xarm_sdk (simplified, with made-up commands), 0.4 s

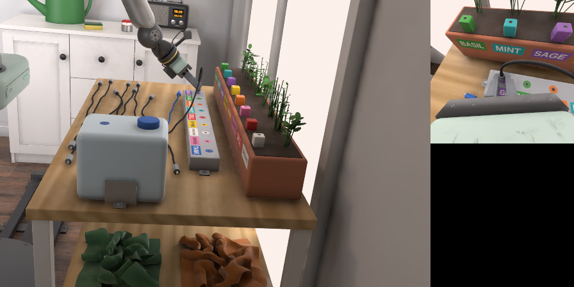R 648 224 66, 70 19 -69, 27 -96 1, 13. Base. Camera 540 -1276 470, 12 92 -37, 99 -9 10
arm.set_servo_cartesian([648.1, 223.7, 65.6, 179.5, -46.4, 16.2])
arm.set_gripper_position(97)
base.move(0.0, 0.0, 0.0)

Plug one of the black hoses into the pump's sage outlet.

arm.set_servo_cartesian([648.4, 223.8, 37.0, 179.4, -43.4, 16.3])
arm.set_gripper_position(1)
base.move(0.0, -0.2, 0.0)
